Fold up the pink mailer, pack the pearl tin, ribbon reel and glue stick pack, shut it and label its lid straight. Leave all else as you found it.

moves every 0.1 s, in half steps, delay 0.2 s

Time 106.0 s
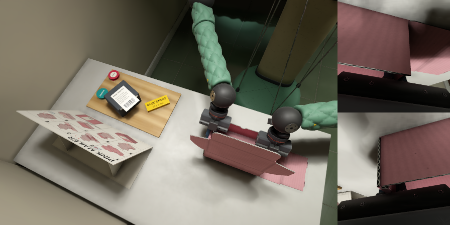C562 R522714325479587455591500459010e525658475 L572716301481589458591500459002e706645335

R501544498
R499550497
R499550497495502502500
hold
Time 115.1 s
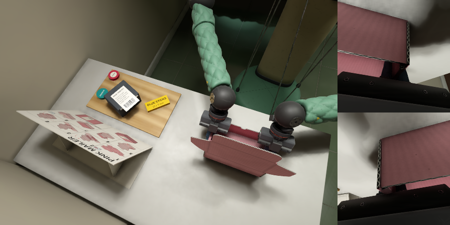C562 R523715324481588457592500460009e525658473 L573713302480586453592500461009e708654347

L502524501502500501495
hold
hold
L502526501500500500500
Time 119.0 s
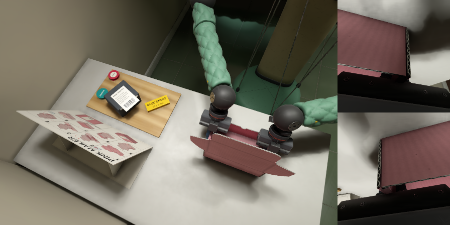C562 R523715325481589458592500460009e526658473 L573715303483591461592500460010e706655347

hold
hold
L505500503491498504500
L508500502485498508500
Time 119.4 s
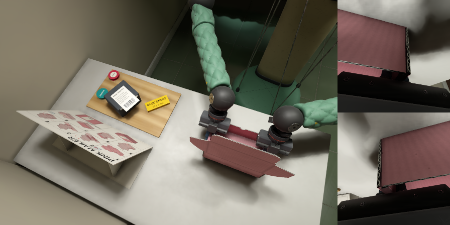C562 R522715324481589458591500459009e525658473 L573715302482590460592500460009e707655347

L506508501486498506500
L506518501
L506520501
L506520501
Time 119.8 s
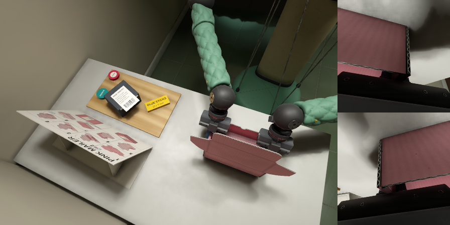C562 R522714324481588457592500460009e525658474 L573714302481588456592500460009e708655348

L506520501
hold
R502502501500502500523 L506520501489498503523
hold
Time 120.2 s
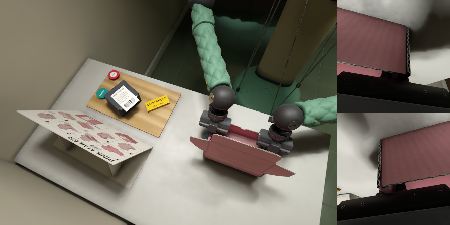C562 R522715324481589458592500460009e525658474 L573714302481588457592500461009e707655348

hold
R502502501499500502500
R502502501
hold
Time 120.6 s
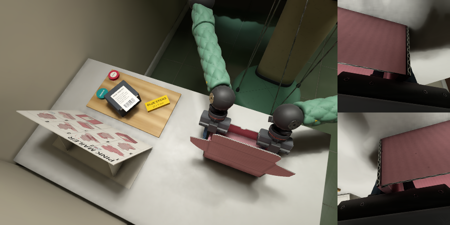C562 R522714324481589458592500460032e525658473 L573714302481588456592500461032e707655348

R502496501 L505512503
R504466497494500503500 L504476500491500504500e506492494
R505428496489498503500 L504432497e508482481
R505404498 L502398496e504478475
R497404505497502501540 L501398503496504503500
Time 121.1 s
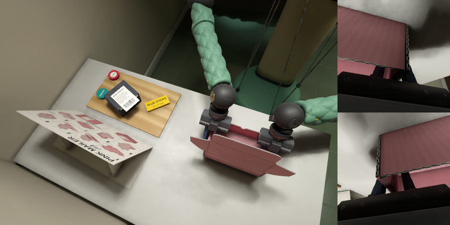C562 R523707324481587455592500461032e524657475 L573708302480587454592500461032e709653346

R466428520498516499540 L501420503494516499500
R435462536497528496540 L501450503490530497500
R418486542498534495540 L499466502490536497500
R412492546499534493523 L498460499490536497468
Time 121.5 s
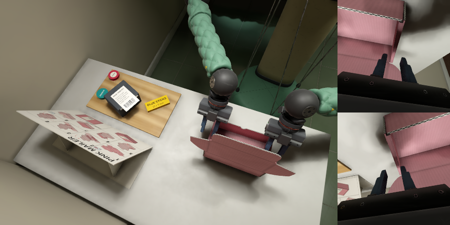C562 R516692328477586455587498451055e520655478 L573692302475585453586498450032e713648341

R408492548499536493500e487492516 L498456499490538497500
R408490548501536494500 L500454500493538496500
R412490546503534495500 L500452496493536496500e515456460
R408490548501534494500 L501450494490536497500e515454460
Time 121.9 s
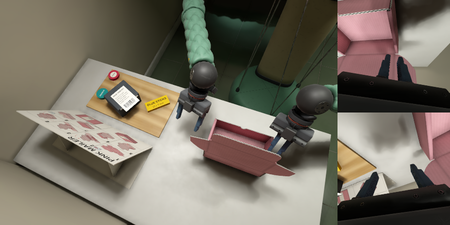C562 R496691337470588462571494430078e517653484 L573683302464582456569491428000e719641333

R411490547501534494500 L501450489490536497500e515454463
R410490549503536495500 L499452488490538497500e513454464
R412490546503534495500 L501454485492538498500
R412488546501534494500 L501454480492536498500
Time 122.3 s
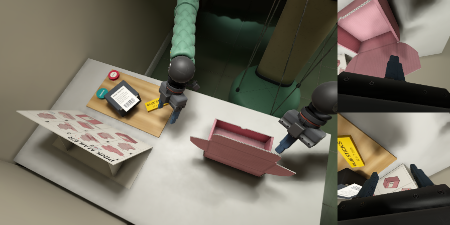C562 R475689347466590472549492413078e515651487 L572672299455580461546484413000e724630325

R411488547501534494500 L499456477490536497500
R411490547503534495500 L501460473490536497500
R414492547503534495500e484484480 L497462471491536495500
R413494548503536495500e481482476 L496462469491538495500
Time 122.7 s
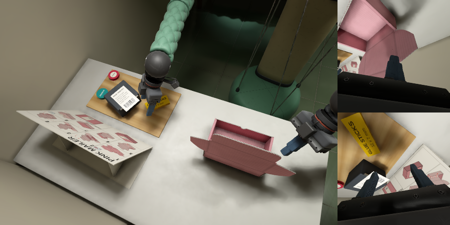C562 R455687357465592482525491404078e512649488 L572663294447579469520476405000e728620318

R414496547503536495500e483482473 L492466468490538497500
R415498548503534495500 L491468466490536497500
R416500550503534495500 L484470466490536497500
R419504549503534495500 L478470470490536497500
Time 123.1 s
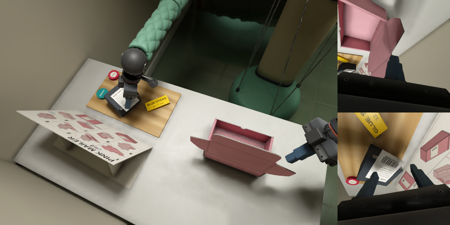C562 R435687367466594494498493400078e508646485 L570656287442579479492469405000e728609312

R422510549503536495500 L469470474491536495500
R423514550503536495500 L464472478491534495500
R427522551503534495500 L475482487494522499500
R431530552503534495500
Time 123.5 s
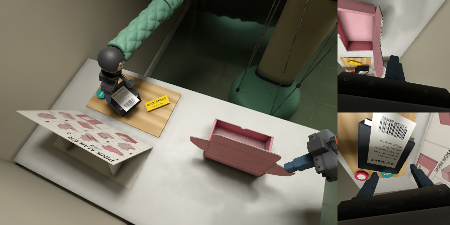C562 R417690378471596504471496404078e505642480 L563650280441580490466463413000e721602307

R436538552505534496500e481466447
R446540546504532497500e480466444 L505496503500500500500
R470524530501520498500
R492506511
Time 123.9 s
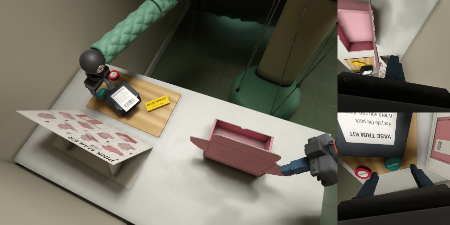C562 R402699388477596514448500415078e502637474 L562650280440580491463463415000e721601307

hold
hold
R504496500
hold
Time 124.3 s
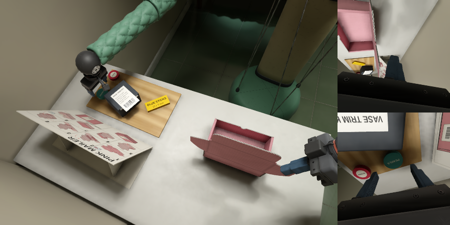C562 R401700390478597514445500417078e502637473 L562650280440580491463463415000e720601307

L504498500
R504494502 L506498501
hold
hold
hold
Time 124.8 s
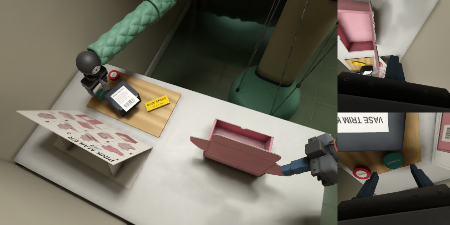C562 R401700390478597514445500416078e502637474 L562650280440580491463463415000e721601307

R503542499500500500493
R502584496
R504572497
R502536501
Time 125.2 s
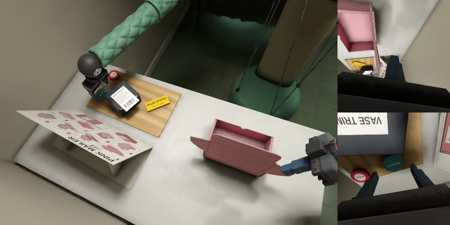C562 R401710389479597514445500416071e503637470 L563650280440580491463463415000e721602307

R504510502
hold
hold
R504498502502500501484
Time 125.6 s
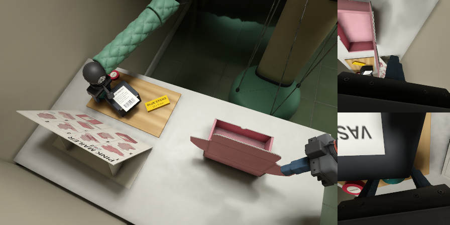C562 R400715389478597514445500416071e504638468 L562650280440580491463463415000e721601307

hold
R502498501500500500500
hold
hold
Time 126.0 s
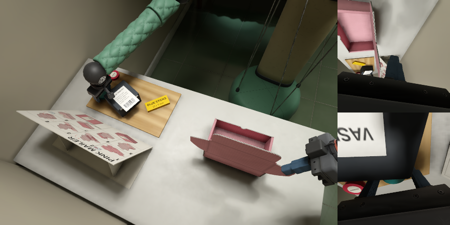C562 R400715389478596515445500416057e504638468 L563650280440580491463463415000e721601307

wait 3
R504486502
R504468502
R506434501500498500500
R514406499498494499500
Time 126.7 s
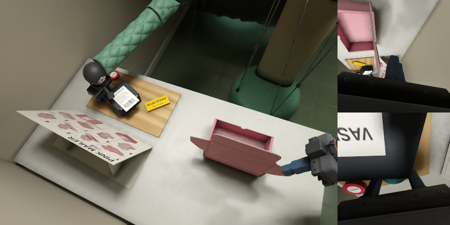C562 R401713389478596515445500416057e504638469 L562650280440580491463463415000e721601307

R532398492498488499500e490494519
R551410486498484499497e496500520
R573434474498476499500e507510517
R589460466498470499500
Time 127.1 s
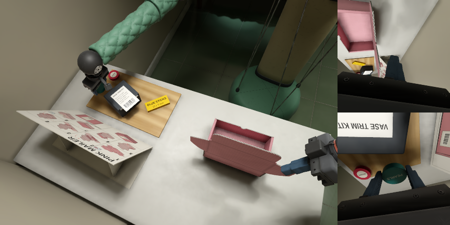C562 R405695388477597512451500413057e502639478 L563650280440580491463463415000e721601307

R599478460498466499500
R601490457501466498500
R597498455501466498500
R598500453498466499500
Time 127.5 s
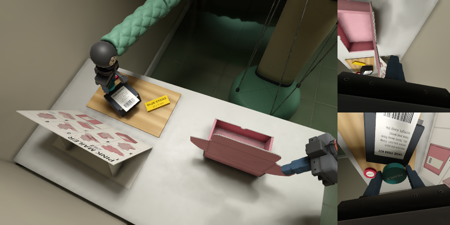C562 R424687380475597506472499404056e507644485 L563650280440580491463463415000e721601307

R601502452500466500500e518516492
R596500452500468500500e515512485
R595500451498468499500e516512479
R596502449498468499500
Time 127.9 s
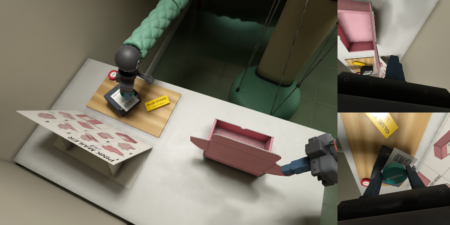C562 R445688370475597500498499400056e511648486 L563650280440580491463463415000e721602307

R594500448500468500500
R591500449500468500500
R592498447499468502500
R592498447499470502500
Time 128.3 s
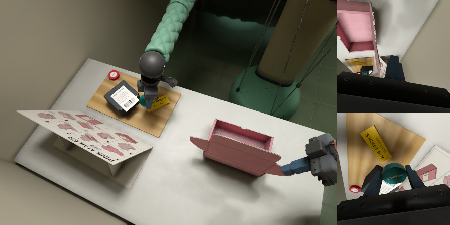C562 R466688359476597493522499403056e515651483 L563650280440580491463463415000e721602307

R590498446500470500500e514504457
R593500446500470500500e514502453
R593500446500470500500
R590500446500470500500
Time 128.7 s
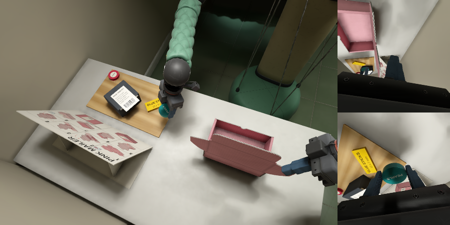C562 R486689346477596487545499411056e519653477 L563650280440580491463463415000e721601307

R588500445500470500500
R591500445500470500500
R591502445498472499500
R588502445498472499500e521498441
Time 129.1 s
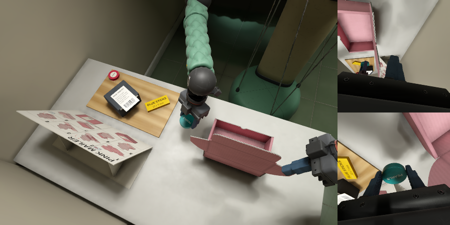C562 R506690334480596483564500423056e523655468 L563650280440580491463463415000e721601307

R588502445500472500500
R589504444500472500500
R588506445500472500500
R589506444500472500500
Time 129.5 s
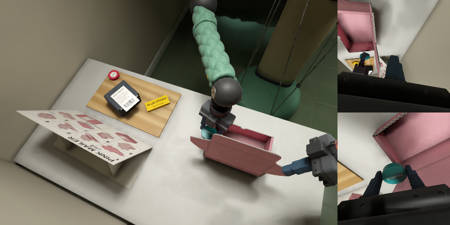C562 R527691321484596479579500439056e528655457 L563650279440580491463463415000e721601307

R588508445500472500500
R582506449500474500500
R551502468500484500500
hold
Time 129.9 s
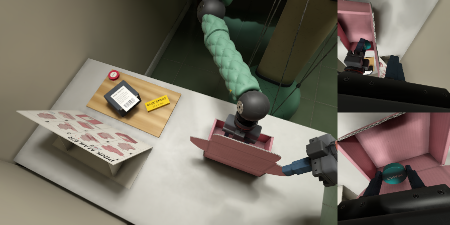C562 R546693309488597477590500457056e536655445 L563650279440580491463463415000e721601307

R498496504
hold
hold
hold
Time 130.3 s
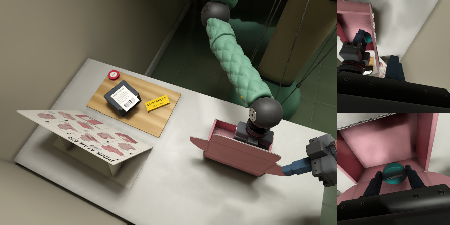C562 R550694306489597476592500461056e536654444 L563650280440580491463463415000e721601307

hold
R497498505
hold
hold
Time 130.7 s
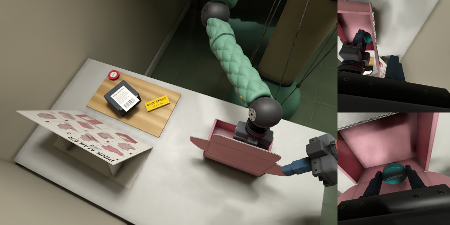C562 R550694306489597476592500461056e536655444 L563650279440580491463463415000e721601307

hold
hold
R499534502e505498491
R499572502
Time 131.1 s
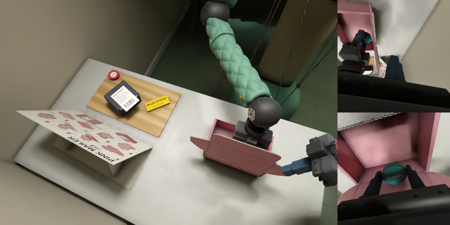C562 R550694306489597476592500461056e536655444 L563650279440580491463463415000e721601307

R500586504
R501578503
R500560504
R501532503
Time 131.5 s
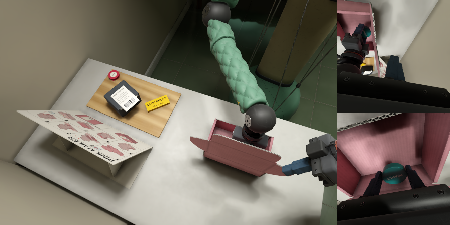C562 R550709306490597476592500461056e540657446 L563650279440580491463463415000e721601307

R501512503
R501500503498500499510
hold
hold
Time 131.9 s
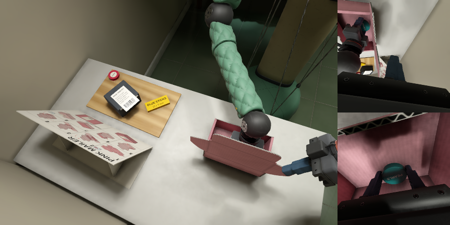C562 R550716306490597476592500461056e541658446 L563650280440580491463463415000e721601307

hold
hold
hold
R501456503
R499416502
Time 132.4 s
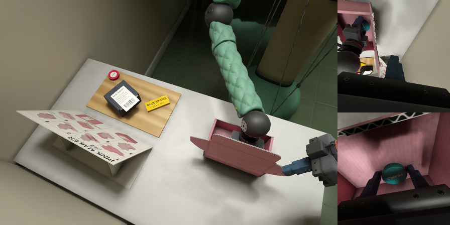C562 R550716306490596476592500461066e541658446 L563650279440580491463463415000e721601307

R499398502e477478479
R493406508500502500510
R463434530499508502500
R432466554499512502500
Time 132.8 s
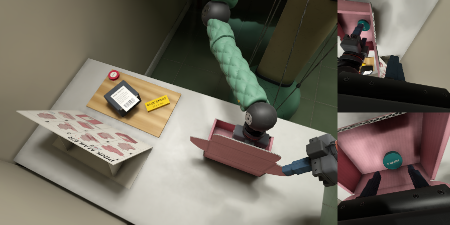C562 R549697307490596475592500460066e536655445 L563650279440580491463463415000e721602307

R416484568497516501500
R413490569498518499500
R413492569500518500500
R416492568499518502500e466492550
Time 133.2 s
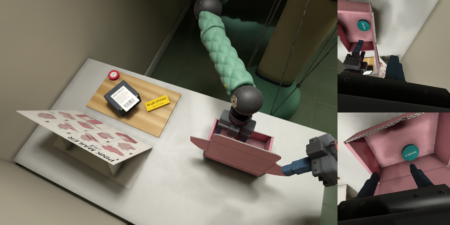C562 R532692319486596476587500450076e528655458 L563650280440580491463463415000e721602307

R415492570499520502500e464490553 L502498501
R417494569498520499500
R416494568498520499500
R416492568500520500500
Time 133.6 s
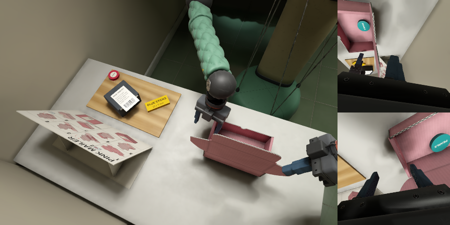C562 R514691334482596477578499438076e521654473 L563650279440580491463463415000e721602307

R416492568500520500500
R417494569500520500500
R419494570500522500500
R420492568500524500500e479484539
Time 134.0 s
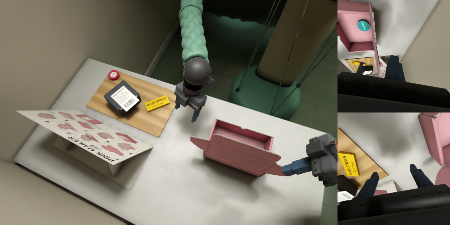C562 R494690349479596480568499426076e516652486 L563650280440580491463463415000e721602307

R416492571500524500500
R414492572500524500500
R419496570500526500500
R420494568500528500500
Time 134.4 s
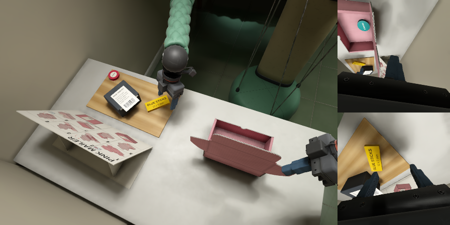C562 R476689364477596483553498415076e511649498 L563650280440580491463463415000e721601307

R422494569500528500500
R421492571500528500500
R421496571500528500500e487484520
R421496571500530500500e486484517
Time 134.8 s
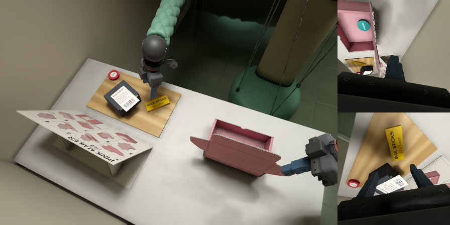C562 R457688379474596489534498406076e509646507 L563650280440580491463463415000e721602307

R421496571500532500500
R420502573503532499500
R420506573503534499500
R424510570500534500500
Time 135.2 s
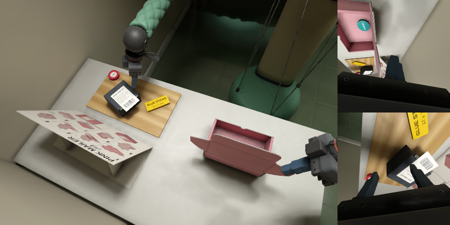C562 R439689395473596495510498401076e507643513 L563650280440580491463463415000e721601307

R425518568500530500500
R424526566503528499500
R427536560503524499500e487492477
R433540553502520501500e486492475
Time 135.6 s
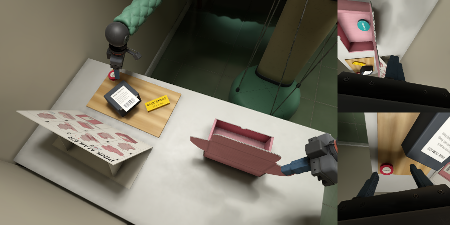C562 R421694410474597503486499401076e506642515 L563650280440580491463463415000e721601307

R457524534
R490504510502502501500
hold
hold
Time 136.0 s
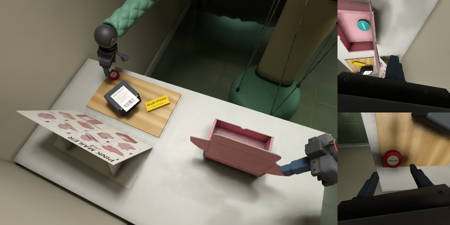C562 R411700417475597506477500403076e504640514 L562650280440580491463463415000e721601307

hold
hold
R504496500
R505496498
